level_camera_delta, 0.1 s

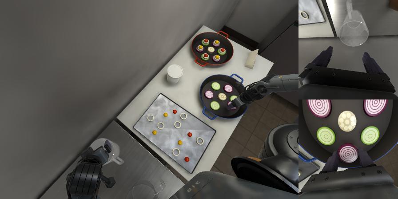R 538 822 283, 0 100 0, 89 0 45, 60. L -219 602 5, -24 91 34, -82 0 -58, 94. Base. Head -35 69. Camera 1894, 0 93 37, 100 0 0

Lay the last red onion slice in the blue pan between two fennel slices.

R500501500500500500497 L500500500 B500500500 E501500
